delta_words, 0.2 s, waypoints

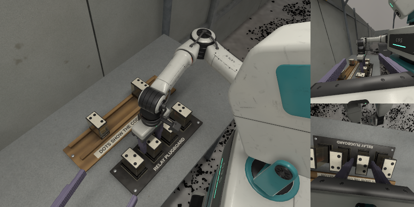R 2 786 390, 0 100 0, -67 0 -74, 68. L -99 556 160, 43 7 90, 90 -5 -43, 128. Base. Camera 878, 2 81 58, 100 -2 0

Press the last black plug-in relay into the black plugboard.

R right 5 up 35 near 2 L right 0 B500500500
